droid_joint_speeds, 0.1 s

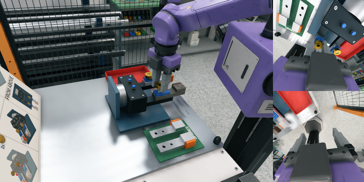R joints 152 50 64 111 -3 -125 99, 378 -192 234, 0 0 -100, 0 -100 0, 94. L joints 165 8 26 106 6 -76 91, 448 121 130, 0 0 -100, 64 -77 0, 28. Torso joints 669. Base. Camera 565 640 502, -6 -79 -61, -100 4 5

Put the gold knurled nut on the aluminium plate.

[-0.01, -0.01, 0.00, -0.01, 0.00, 0.00, 0.00, 0.00, -0.08, 0.21, -0.16, -0.40, 0.01, -0.46, -0.28, 0.80, 0.000, 0.000, 0.000, 0.00]
